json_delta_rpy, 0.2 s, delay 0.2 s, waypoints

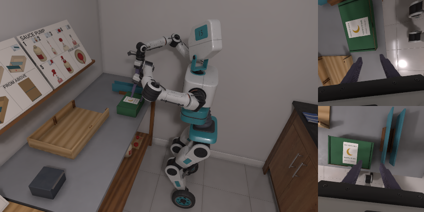R 520 -110 207, 8 0 -100, -1 -100 0, 60. L 452 121 183, 26 0 -97, -97 1 -26, 60. Base. Camera 86 1314 972, 14 -82 -56, -97 -22 8

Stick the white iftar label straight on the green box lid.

{"done": true}
